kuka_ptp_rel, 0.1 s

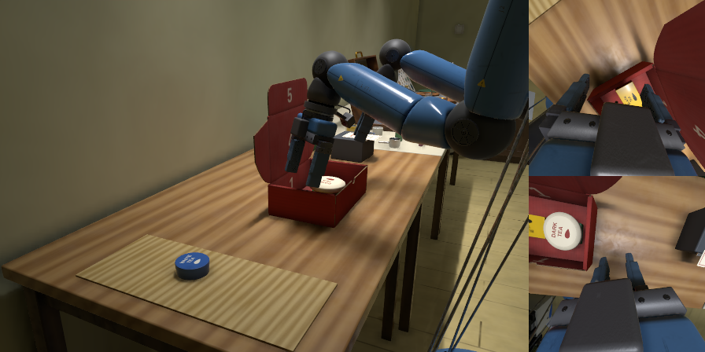R joints -3 -10 124 -1 -94 -18, 435 -200 139, 34 0 -94, 33 -94 12, 32. L joints -23 4 106 -15 -104 69, 467 116 115, 18 20 -96, 77 -64 1, 94. Torso joints 712. Base. Camera 119 913 396, 46 -83 -31, -88 -48 -2

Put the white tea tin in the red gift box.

L: PTP_REL {A1 3.97, A2 -0.65, A3 1.04, A4 0.94, A5 0.21, A6 -2.84}
L: GRIP(91.0)
